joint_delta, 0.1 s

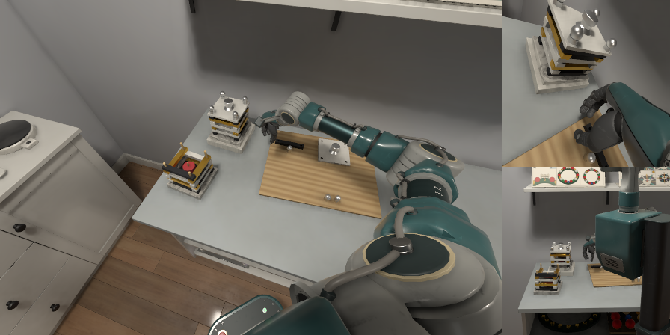R joints 38 60 -46 91 49 -54 31, 593 -347 104, -1 -1 -100, 100 -5 0, 28, tips 15 25 125, 23 69 126, 6 69 125, -10 40 66, -21 39 60. Torso joints 759. Base. Head -26 54. Camera 119 -38 671, 53 -26 -81, -44 -90 0

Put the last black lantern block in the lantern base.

R492492510481446474589499t500500500i500500500m500500500r500500500l500500500 B500500500
